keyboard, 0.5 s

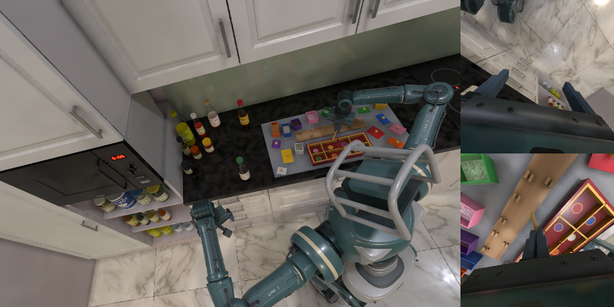R 326 1031 754, 0 100 0, 85 0 -53, 2. L -240 914 264, 0 100 0, -81 0 -58, 110. Base. Camera 1118, -18 82 54, 98 21 0

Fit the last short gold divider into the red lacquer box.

R> d6 f5 s48 q32 x2
